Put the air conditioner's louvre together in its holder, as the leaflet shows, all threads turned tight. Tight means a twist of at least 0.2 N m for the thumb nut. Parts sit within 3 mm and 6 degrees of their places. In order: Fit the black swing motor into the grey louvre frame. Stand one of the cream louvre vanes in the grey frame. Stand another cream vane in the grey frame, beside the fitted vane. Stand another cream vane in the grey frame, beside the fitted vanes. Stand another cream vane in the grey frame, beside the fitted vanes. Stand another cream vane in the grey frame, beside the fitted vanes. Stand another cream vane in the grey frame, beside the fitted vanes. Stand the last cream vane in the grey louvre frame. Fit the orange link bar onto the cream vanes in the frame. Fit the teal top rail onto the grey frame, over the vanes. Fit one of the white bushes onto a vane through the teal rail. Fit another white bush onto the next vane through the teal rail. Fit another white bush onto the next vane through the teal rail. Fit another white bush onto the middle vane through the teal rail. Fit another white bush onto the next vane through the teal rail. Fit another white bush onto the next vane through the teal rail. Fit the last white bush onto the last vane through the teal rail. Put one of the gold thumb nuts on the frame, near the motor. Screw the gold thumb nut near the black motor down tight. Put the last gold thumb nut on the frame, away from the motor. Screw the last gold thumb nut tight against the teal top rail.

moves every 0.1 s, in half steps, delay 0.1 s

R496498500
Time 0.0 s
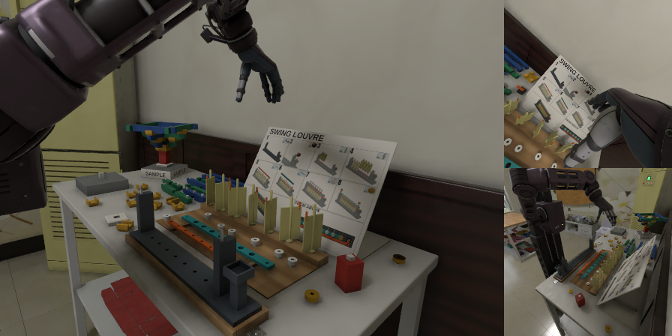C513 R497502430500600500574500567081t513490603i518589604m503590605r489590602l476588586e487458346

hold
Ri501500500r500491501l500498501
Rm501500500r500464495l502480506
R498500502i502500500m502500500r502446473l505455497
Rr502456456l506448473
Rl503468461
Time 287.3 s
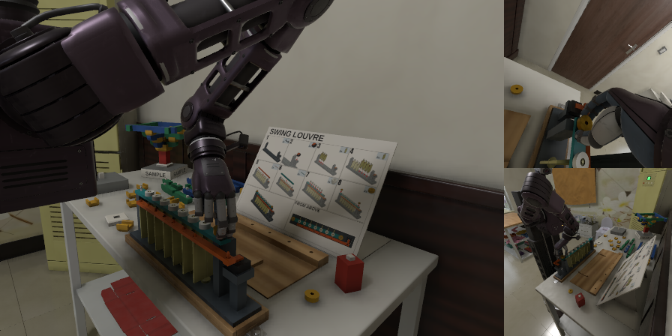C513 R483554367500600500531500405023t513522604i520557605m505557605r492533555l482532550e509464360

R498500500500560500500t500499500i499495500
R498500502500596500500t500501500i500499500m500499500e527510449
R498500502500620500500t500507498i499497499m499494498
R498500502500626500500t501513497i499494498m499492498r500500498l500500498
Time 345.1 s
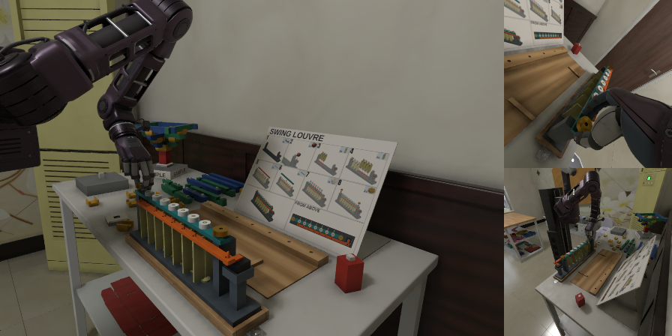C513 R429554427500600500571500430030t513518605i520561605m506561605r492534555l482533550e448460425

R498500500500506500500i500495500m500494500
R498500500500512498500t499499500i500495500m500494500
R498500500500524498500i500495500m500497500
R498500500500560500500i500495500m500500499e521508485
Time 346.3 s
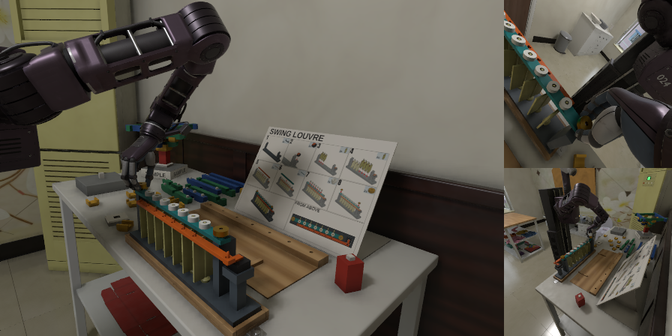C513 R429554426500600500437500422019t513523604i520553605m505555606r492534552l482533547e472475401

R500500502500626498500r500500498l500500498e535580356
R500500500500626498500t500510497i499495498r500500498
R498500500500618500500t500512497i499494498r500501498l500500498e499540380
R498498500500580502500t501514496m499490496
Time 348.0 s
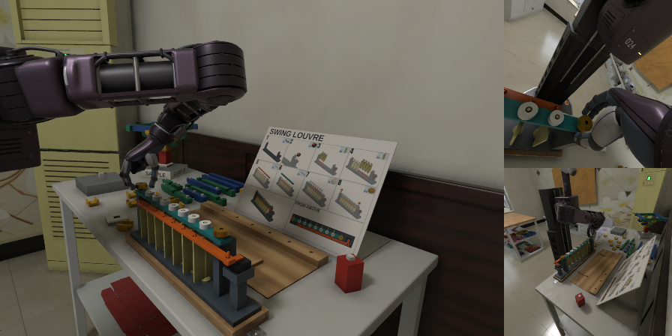C513 R429554427500600500410500457031t512517604i520560605m505562605r492534550l481534544e480492382

R496498500500370500500t500501500i500500501r500500503l500500502e444410633
R498498500500370500500i500499500r500500502l500500501e425404624
R498498500500370500500r500500502l500500501e413408609
R498500498500370500500l501499502e406420593
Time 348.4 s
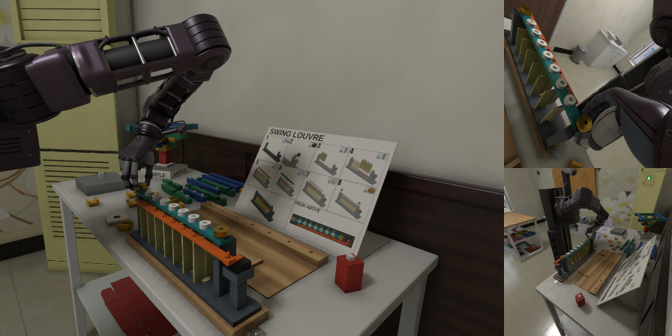C513 R429554427500600500476500403030t513518604i520561605m505561605r492533554l482533547e470477408

R498498498500370500500l501499502e412436573
R498498500500370500500l500500501e413444557
R498498500500398500500l500500501e432460538
R498500500498444500500
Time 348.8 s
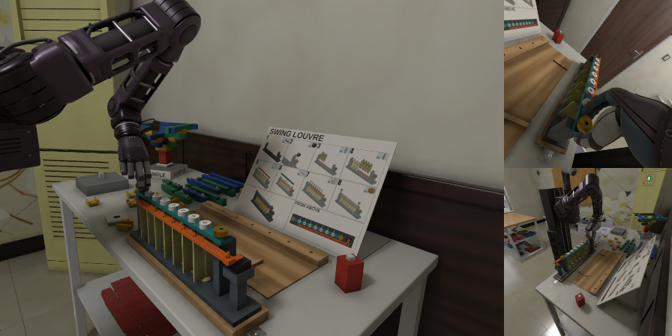C513 R429554427500600500560500420030t513518604i520560605m505561605r492533555l482533549e453463423

R498500500
hold
hold
R496498500500504500500t500505500i500495500m500495500
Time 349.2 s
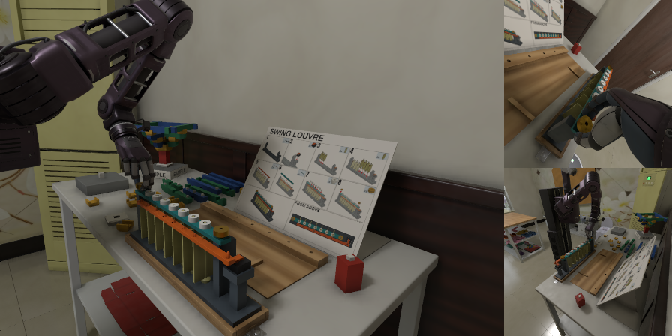C513 R429554427500600499571500430030t513518604i520560605m505561605r492533555l482533550e448460425

R496498500500506500500
R498500500500512500500t500505500i500495500m500495500
R498500500500524498500t500499500i500495500m500495500
R498500500502560498500i500495500m500495500
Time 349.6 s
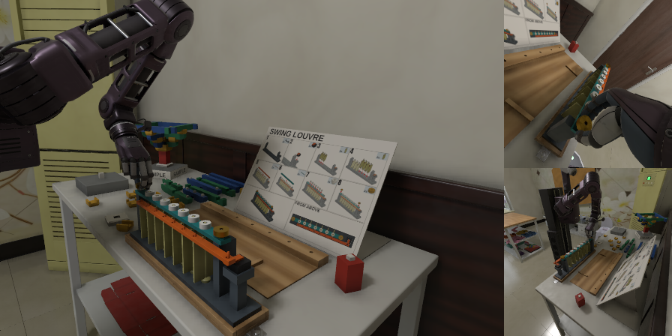C513 R429554427500600499567500426022t512521605i520556605m505556605r492533555l482533550e449460425

R498500500502598500500t501504499i500499499m500499499e538512470
R498500500500620500500t501511498i499497499m500497498r500501499l500500499
R498500502500626500500t501517496i499495498m500494497r500500497l501500498e566530442
R496500502500626500500t502517496i499493498m500492497e581548423
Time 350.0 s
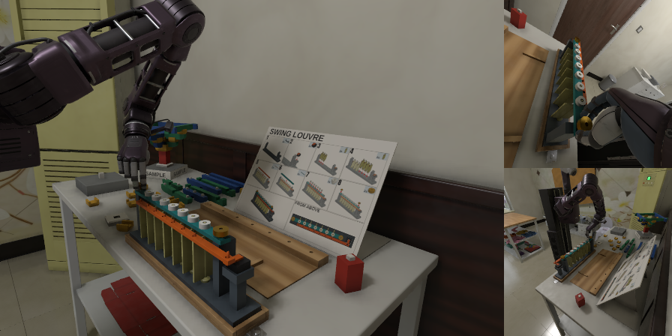C513 R429554426500600500508500400020t512522604i520554605m505556605r492534555l482533549e455463420

R496500500500626500500i498491497m500490496r500500498l501500498e590566399
R496500500500626500500m499489496r500500498l500500498e591586375
R498500500500628500500r500500498e578596360
R498500502500626500500t500514495r500500498l500500498e557588355
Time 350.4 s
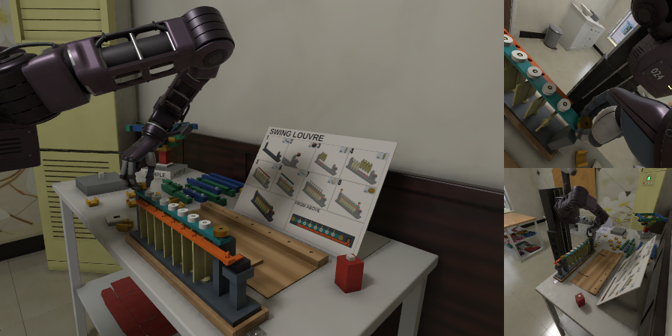C513 R429554426500600500429500430018t514524604i520554605m505556605r492534552l482533547e472475402

R498500502500626498500e534580358
R498500502500626498500m500491497r500500498l500501498
R498500502500618500500e501542376
R498498502500580502500
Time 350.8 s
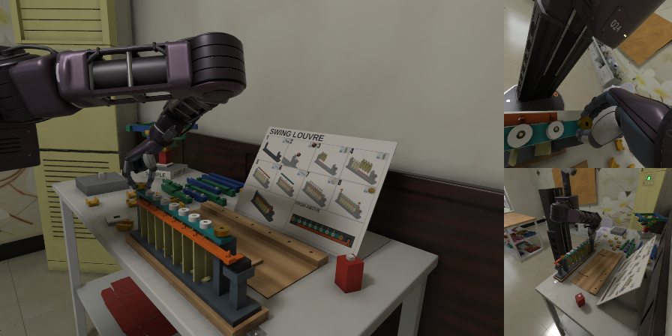C513 R429554426501600500400501508018t513523604i519553605m505555605r492534549l482533545e480490375

Rt500516496i499493498r500501499l500501499
hold
hold
hold
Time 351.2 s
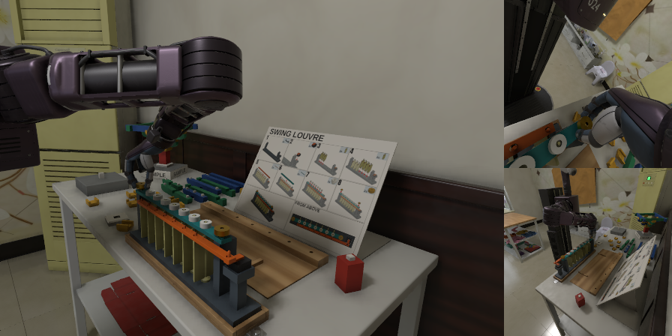C513 R429554426500600500405500532018t512523604i520553605m505555605r492534548l482534544e479493365

Rt500508498i500496499m500495498
R498500502500488498500t500499500i500499500m500499500
R498502500500448498500t500498500i500502500m500502500
R500502500500404500500t500496500i499504500m500504500
R500500502498376500500t499496500i499504500m500504500
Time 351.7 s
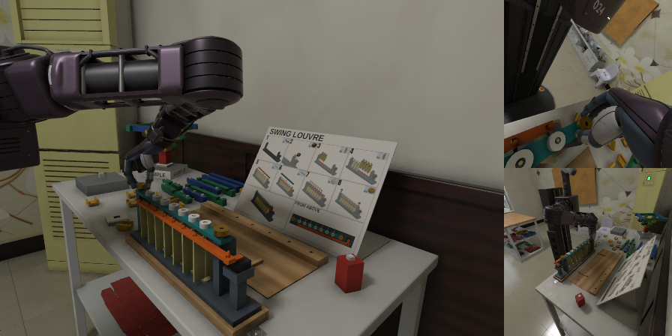C513 R428554426501600500402501519021t513522605i520555605m505557606r492534548l482535544e480493368

R498500504498370502500e493482624
R496500502500368500500t500498500e474450633
R496498500500368500500e454416634
R496498500500370500500i501501500r500499502l500500502e434402628
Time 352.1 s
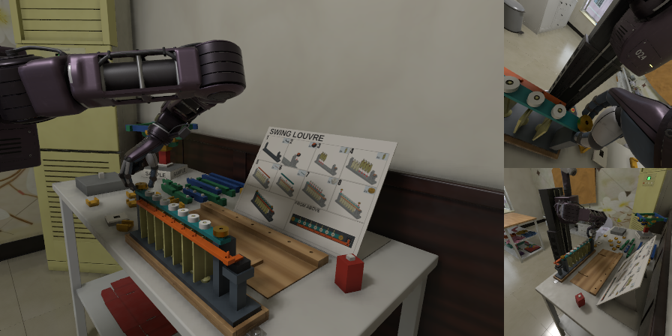C513 R429555427500600500421500438029t512518605i519559605m505560606r492534548l482535544e478489392

R498498500500370500500r500499505l500499503e419404617
R498498500500370500500e412418601
R498498498500370500500i500501500l501498503e409428583
R498500500498370498500r500500502l501499503e412440569
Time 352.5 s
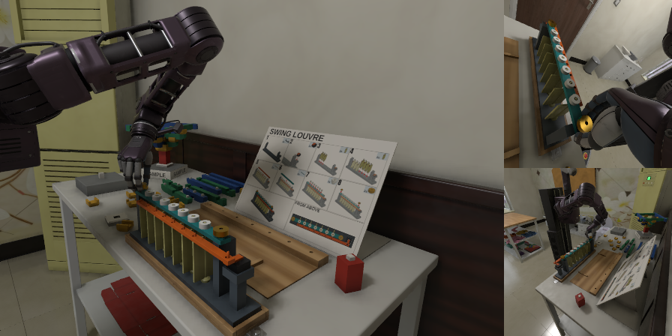C513 R429554427500600500498500400030t513518605i520560605m505561606r492533552l482534546e464470415

R498500500498378498500e421450551
R498498500500420500500r500500502
Rl500500501
R498500500
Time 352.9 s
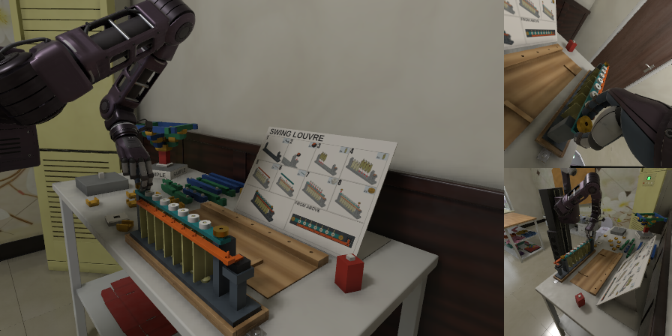C513 R429554427501600500569499428030t513518605i520560605m505561606r492533554l483533549e449461425

R498500500500500500500l500500501
hold
R496500500500502500500t500506500i500495500m500494500
R498500500500504500500
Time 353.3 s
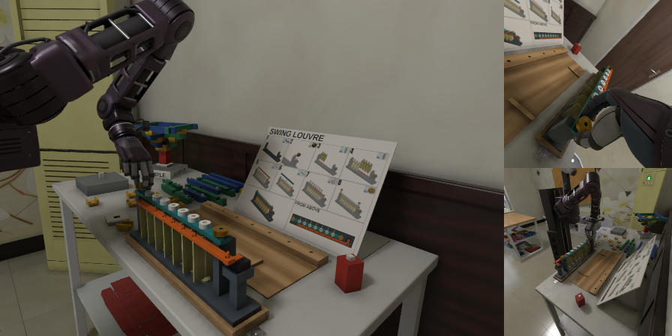C513 R429554426500600500571500430030t513518605i520560605m505561606r492533555l482533550e449461425

R498500500500508500500i500495500m500494500
R498500500500514500500t500500499i500495500m500494500e500498498
R498500500500540500500i500495500m500499499
R498500500500580500500t500503500i500499500m500498499e529510480
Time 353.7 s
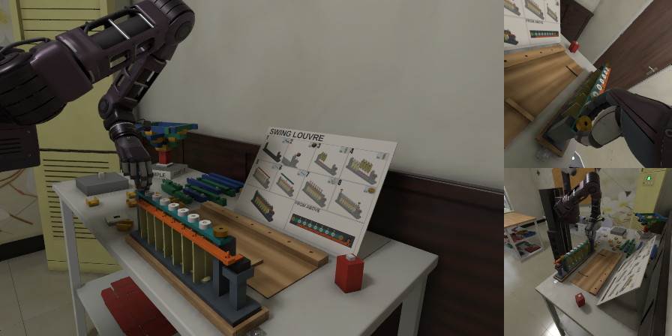C513 R429554426500600500567500426022t512520605i520555606m505555606r492533555l482533550e449461425

R498500500500612500500t501510499i499498499m500496498r500501499l500500499
R498500502500624500500t501515497i499495498m500492497r500500498l500500498e553518451
R498500502500628500500i499494498m500491497r500500497e570536432
R496498502500626500500t502514496i499493498m500490496l501500498e585556411
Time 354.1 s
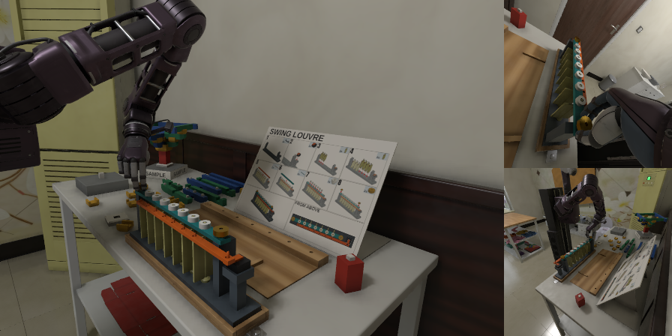C513 R429554426500600500508500400020t512522605i520554605m505555606r492534554l482533549e457464419

R498498500500626500500t502515496i499492498m499489496r500500498l501500498e595582385
R498500500500624500500t501513496i499493498m499490496r500500498e586594369
R498500500500626498500t501510497i499494498m499491496r500500498l500500498e569594356
R498500502500628498500r500500498l500500498e544586356
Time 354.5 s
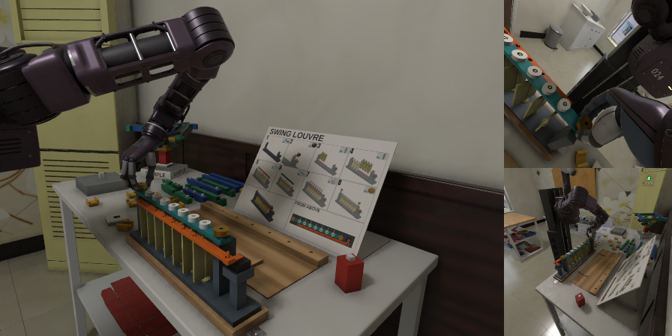C513 R429554426500600500429500429019t512523604i520553605m505555606r492533552l483533547e474478398

R498498502500628498500t501512497r500500498e524568357
R498498500500626500500t502515496i499494498m500491497r499500498l500501498
R498498500500600500500t502517495i499493498m500490496r499501498e496536400
R498498500500554502500t502516495
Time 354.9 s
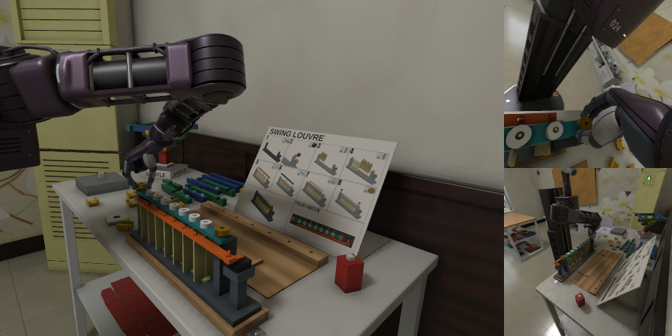C513 R429554427501600500400501508019t512522604i520553605m505555605r492533549l483533545e480491371

R498500502500518500500l500501499
R498500502t502510498i499495499m499491497r500501499
Rt501511497
Rt501508498i499496499m499494498
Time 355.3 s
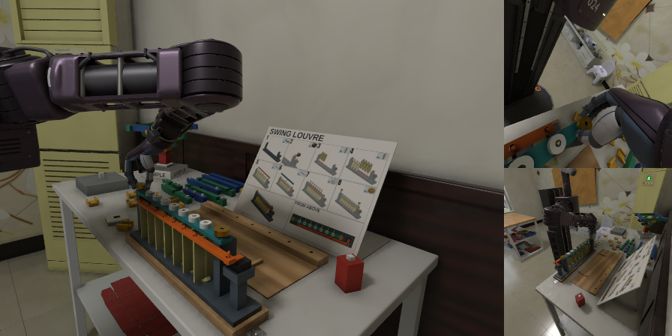C513 R429554426500600500405500532019t513523604i521553605m506555606r491534548l482534543e479494365

R500500500500498500500t500503499i500499499m500498499
R500500500500488500500t500499500i500501500m501501500r500499501
R500500500500448500500t500497500i500503500m501503500
R500500502500404500500t500495500i500504500m500505500e505486592
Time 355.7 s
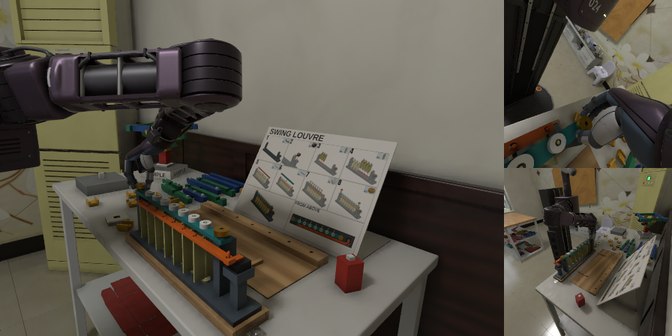C513 R429554426500600500404500530021t513522604i521555605m505556606r492535547l482535543e479494365

R498500504500376500500i499506500m500505499r500500503l500499503
R496498504500370500500t500498500r500499503e491480628
R496498502500370500500i499502500m500501499r500500506l500499505e477452627
R496498500500368500500r500501504e454418636
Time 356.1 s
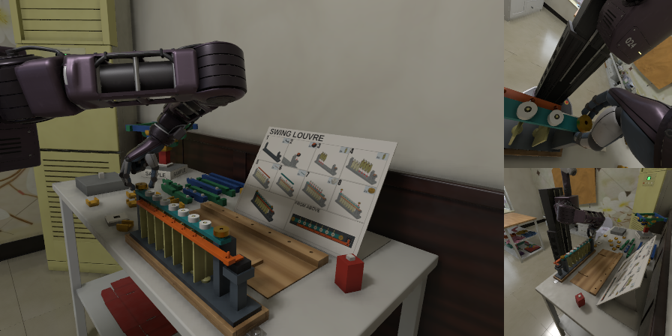C513 R429554427500600500409500458031t513518604i520560606m506561605r492533550l482534545e480491385

R498500500500368500500r500501503l501499503e434402630
R498500500500370500500r500500502l500500501e419406617
R498498498500372498500l500500501e414418597
R498498498500370498500l500500501e411428583
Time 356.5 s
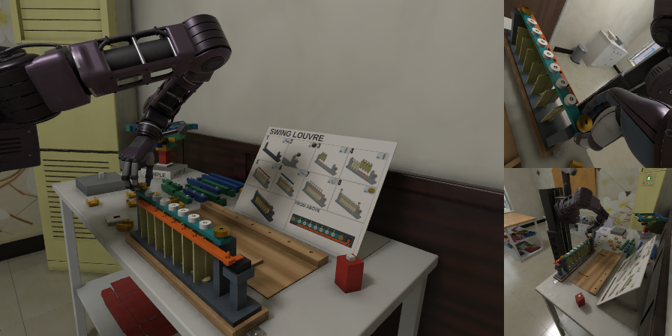C513 R429555427500600500476500403031t513517604i520561605m506561605r492534555l482533549e468475410

R498498500498370500500e408436569
R498498500498378500500e419448551
R498498500498420500500
R498500500500466500500
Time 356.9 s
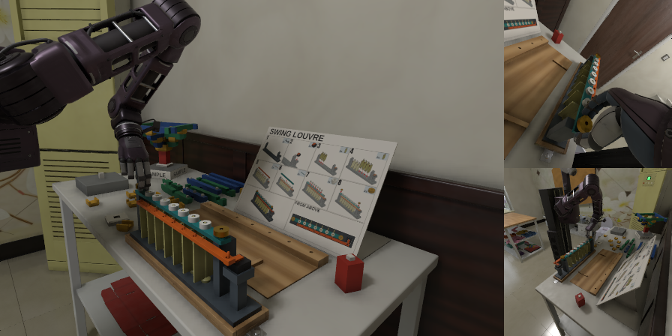C513 R429554427500600500559500419031t513517604i520561605m506561605r492534555l482533550e451462424

hold
R498500500
hold
Rt500505500i500494500m500496500
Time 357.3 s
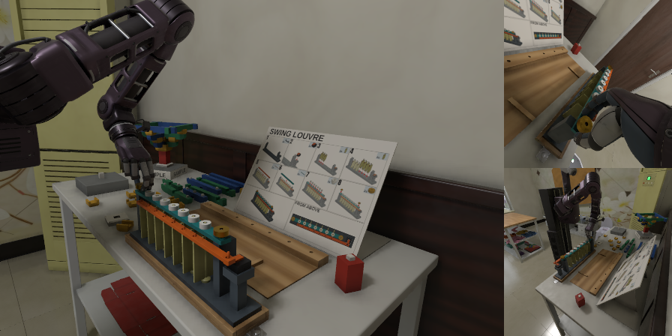C513 R429554427500600500571500429031t513517604i520561605m506561605r492534555l482533550e449461426

R498500500500504500500
R498500500500508500500i500494500m500496500
R498500500500514500500t500499500i500494500m500496500
R498500500500540500500i500499500m500496501
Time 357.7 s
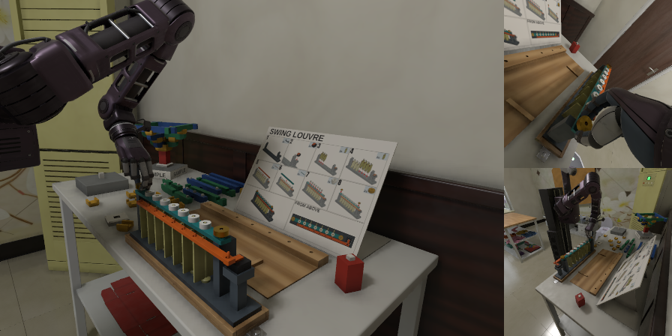C513 R429554427500600500568500427023t513521605i520555606m506557605r492534555l482533550e449461425

R498500500500580500500m500496500e529510478
R498500500500612500500t500503500i500496499m500499500
R496498502500624500500t501509498i499493498m499497498r500500499l500500499e551516451
R496500502500626500500t501515496i499490497m499494497r500500497l501500498e570534432
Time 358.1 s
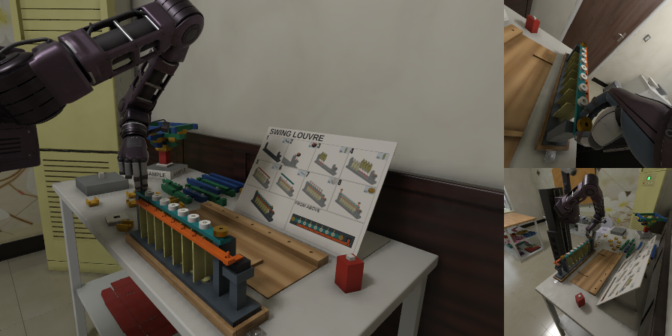C513 R429554426500600500518500402022t513520605i520553606m506556606r492534555l482533550e455463421

R496500502502626498500t502517495i498490497m499492496e585556411
R496498502500628500500i498489497m500491497l501500498e595582385
R498498502500626500500m500491497r500500498l501500498e584588369
R498498502500626500500t501514496r500500498e566594358
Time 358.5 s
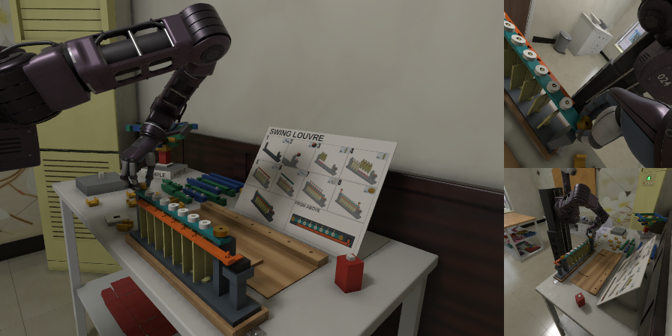C513 R429554426500600500437500422019t513523604i521553606m505556605r492533553l483533548e470473405

R498500502500626498500r500500498l500500498e544584356
R498500500500628498500t501513497i498490497m500492497r500500498l500500498e525570355
R498500500500626498500t501512497i498491497m500493497r500500498
R498498502500600500500t501513497i498491497m500492497r500500498l500501498
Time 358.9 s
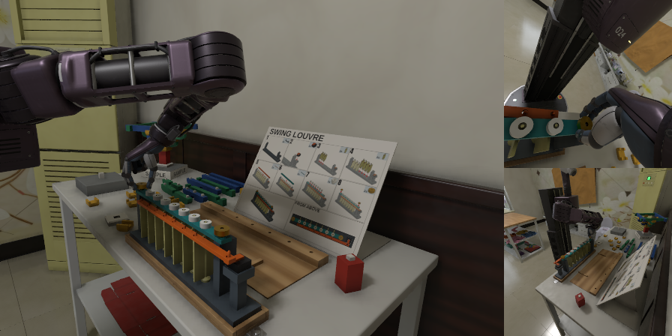C513 R429554426501600499400501498019t512522604i521552606m505555605r492533550l483533545e480489378

R498498502502556502500t502515496i498490497r500501498
hold
Rt503513496i498492497m499493497l500501499
Rt503515496i498491497m499492497r499501499
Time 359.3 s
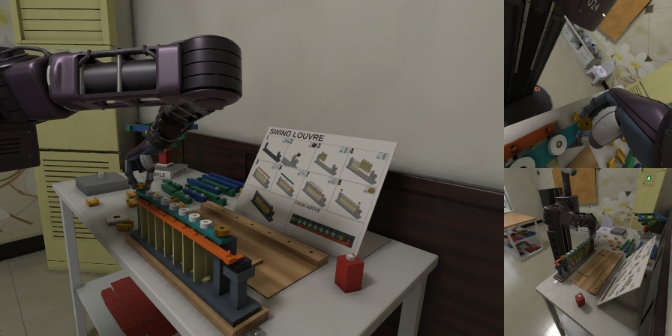C513 R428554426500600500405499532019t512522604i521552606m506556605r492534548l482534544e479493365

Rt502511497i498493498m500494498
R500500502498496498500t500504499i500497499m500498499r500500501
R502500502498486498500t499499500i500501500m501501500r501499501l500499501
R502502502498446498500t499497500i500503500m500503500
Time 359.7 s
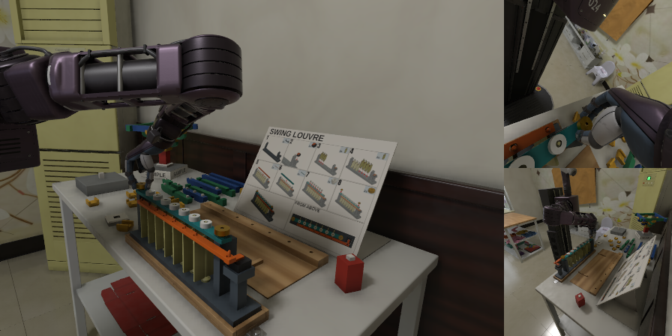C513 R429554427500600500405500531020t512522604i521553606m505556605r492534548l482535543e479493365

R500502502500402498500t499495500i500504500m500505500
R498500502500376500500t500496500i499507499m500505499r500500503l501499502
R498500502498370502500t501498500i499506499m500502500l500499504e491482622
R496500502498370502500t501500500r499499503e474454631
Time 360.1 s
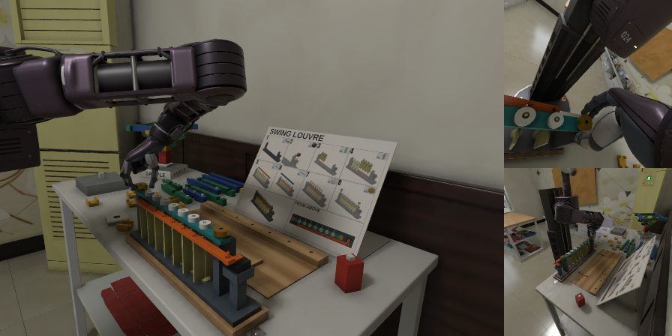C513 R429554427501600500406501467030t512518604i520560606m506562605r492534550l482533545e480492380

R496500500498370500500i500501500m500499500r499501503l500500502e452418635
R496498500500370500500i500499500r499501503l500500501e432404628
R498498500500370500500i500498500r500501503l501500501e417406615
R498498500498370500500l500500501e414420597
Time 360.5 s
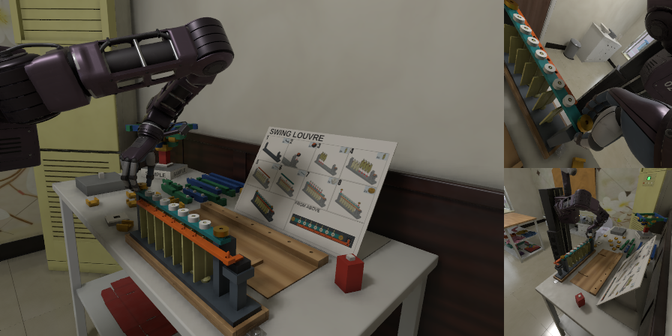C513 R429555427500600500467500406031t512518604i520562605m506561605r491534554l482533548e472478406

R500498498498370500500l500500501e409430581
R498498498500370500500l500500501e416444563
R498498500500380500500l500500501e429456546
R496498500500420500500
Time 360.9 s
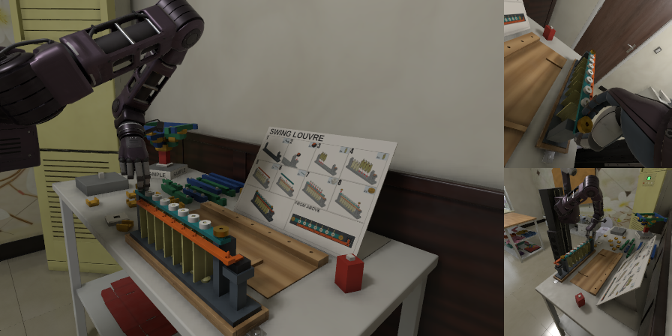C513 R429554427501600500552500415030t512518604i520561605m506561605r492534555l482533549e454464422

R498500500
R498500500500494500500
hold
hold
